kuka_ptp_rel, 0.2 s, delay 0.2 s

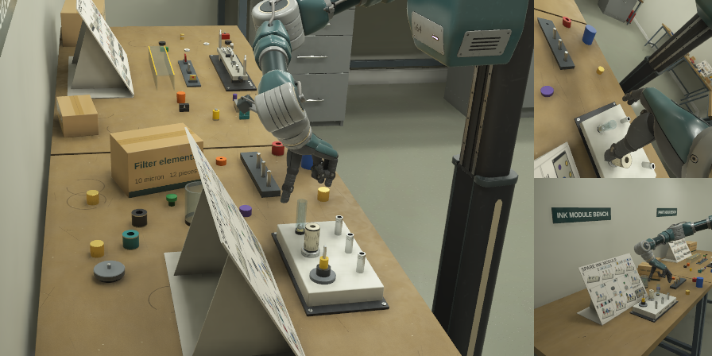R joints 72 -6 -96 68 -78 105 48, 389 129 136, 0 0 -100, -87 -50 0, 96, tips 15 -11 123, 24 105 124, 6 106 126, -10 40 66, -21 39 60. Torso joints 839. Base. Camera 891 1407 803, -28 -86 -43, -95 29 5

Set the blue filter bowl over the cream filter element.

PTP_REL {A1 0.72, A2 2.35, A3 0.67, A4 4.06, A5 0.88, A6 0.25, A7 2.07}
GRIP(72.5)
SET_thumb({thumb_x -0.1, thumb_y 9.5, thumb_z 0.1})
SET_index({index_x 0.0, index_y -9.9, index_z 0.1})
SET_middle({middle_x 0.0, middle_y -9.0, middle_z 0.4})
